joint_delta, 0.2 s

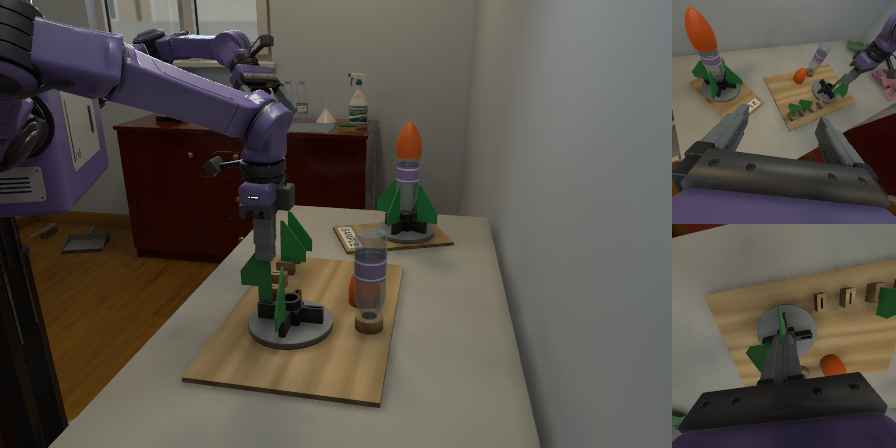R joints 146 55 24 110 -42 -81 76, 465 -328 144, -2 1 -100, 36 93 0, 2. L joints 125 59 68 118 103 43 -10, 516 81 310, 41 -68 -61, -81 -58 10, 94. Torso joints 743. Base. Camera 437 -1103 486, 17 92 -36, 98 -18 0

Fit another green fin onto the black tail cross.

R493500499500493508498498 B500500500
